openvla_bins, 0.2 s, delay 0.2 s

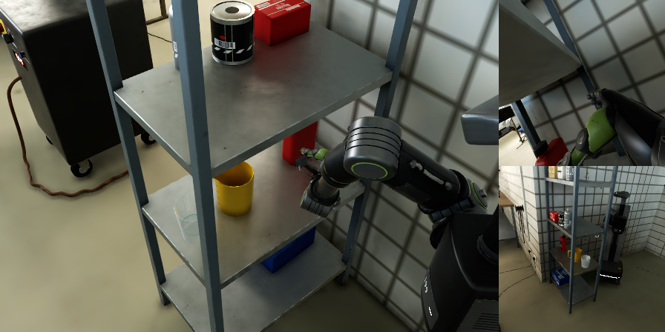R 204 -67 1262, -26 -49 83, 91 -41 4, 83, tips 16 -17 107, 25 115 100, 7 117 105, -12 117 100, -32 109 81. Camera 1096, 0 -72 -70

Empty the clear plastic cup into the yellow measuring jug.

97 136 131 119 105 113 255 128 128 128 128 128 128 128 128 128 128 128 128 128 128 128
